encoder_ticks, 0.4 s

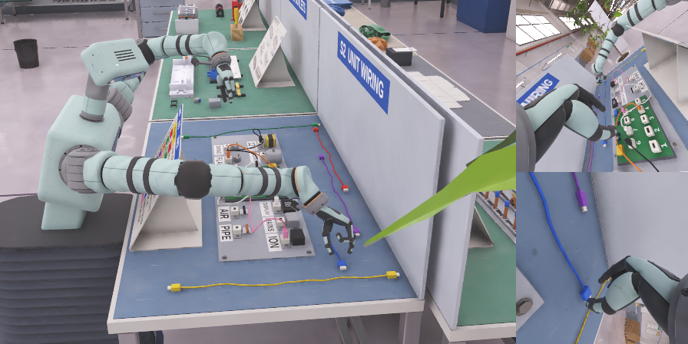R joints 104 57 -97 67 75 -71 58, 743 -355 838, 0 -56 -83, 100 1 0, 20, tips 13 16 104, 13 62 105, 5 36 62. L joints 136 99 -100 107 -54 69 120, 491 231 1056, 5 -21 -98, -35 91 -21, 20, tips 13 -17 105, 13 -62 105, 5 -37 63. Torso joints 123. Base. Camera 439 -1648 1660, 7 91 -42, 100 -8 -2
3237,2695,947,2807,2900,1238,2707,20,13,16,104,13,62,105,5,36,62,3592,3178,916,3270,1437,2836,3415,20,13,-17,105,13,-62,105,5,-37,63,123,0,0,2048

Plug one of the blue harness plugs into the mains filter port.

3201,2692,945,2790,2866,1277,2708,21,13,16,104,13,62,105,5,36,63,3592,3178,916,3270,1437,2836,3415,20,12,-17,105,13,-62,105,5,-37,63,123,0,0,2048
